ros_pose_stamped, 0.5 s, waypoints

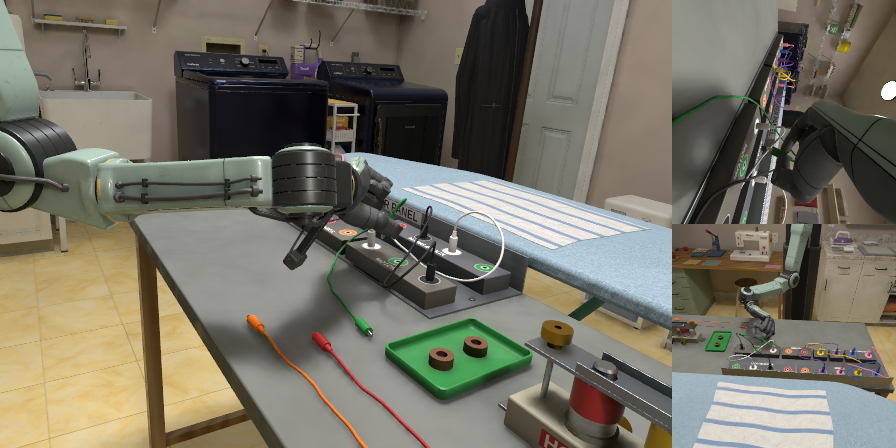R 654 -172 93, 87 -7 -49, 19 96 20, 0, tips 23 41 128, 25 65 131, 8 55 75, -13 52 67. Base. Camera 183 -773 329, 50 81 -31, 86 -50 6
pose: {position: {x: 0.6540, y: -0.1724, z: 0.0927}, orientation: {x: 0.132, y: 0.852, z: 0.038, w: 0.506}}
gripper: {position: 0.0000}
thumb: {thumb_x: 0.0235, thumb_y: 0.0406, thumb_z: 0.1282}
index: {index_x: 0.0249, index_y: 0.0646, index_z: 0.1306}
middle: {middle_x: 0.0080, middle_y: 0.0546, middle_z: 0.0753}
ring: {ring_x: -0.0133, ring_y: 0.0517, ring_z: 0.0672}
base: {forward: 0.0000, left: 0.0000, turn_left: 0.000}

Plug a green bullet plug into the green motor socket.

pose: {position: {x: 0.6626, y: -0.1969, z: 0.0732}, orientation: {x: 0.124, y: 0.813, z: 0.031, w: 0.569}}
thumb: {thumb_x: 0.0251, thumb_y: 0.0541, thumb_z: 0.1222}
index: {index_x: 0.0273, index_y: 0.0519, index_z: 0.1237}
middle: {middle_x: 0.0080, middle_y: 0.0542, middle_z: 0.0754}
ring: {ring_x: -0.0133, ring_y: 0.0510, ring_z: 0.0675}
